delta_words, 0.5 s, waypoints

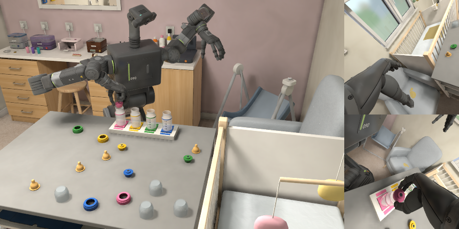R -283 691 1421, 0 100 0, 94 0 33, 37, tips 15 20 125, 24 72 125, 7 71 125, -10 40 63, -22 40 57. L 191 502 1555, 11 98 -14, -61 17 77, 96, tips 15 12 123, 21 -106 124, 4 -106 125, -13 -107 122, -28 -104 102. Base. Camera 848, -1 47 88, 100 2 0

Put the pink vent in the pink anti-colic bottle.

R down 7 near 1 close 15t500503500i500499500m500499499r500500501l500500500 L tipaway 0 B500500500
